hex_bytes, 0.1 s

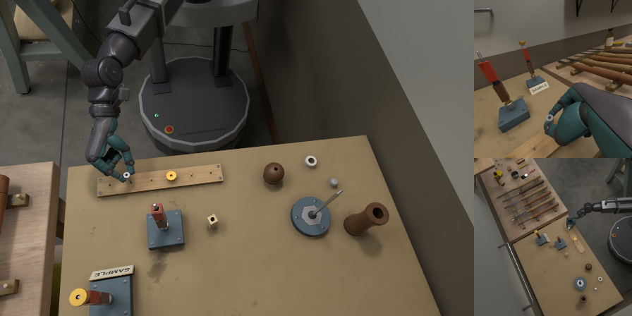R -188 670 279, 58 67 -47, -63 0 -78, 0, tips 15 36 121, 16 61 122, 7 32 77, -8 29 70, -16 30 60. Base. Camera 1616, 10 89 44, 99 -11 0

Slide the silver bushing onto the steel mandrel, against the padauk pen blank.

8E78157858267FF7E4FFB8008008008008008008007FB7F18007FC7F17FE80D7EC800800800
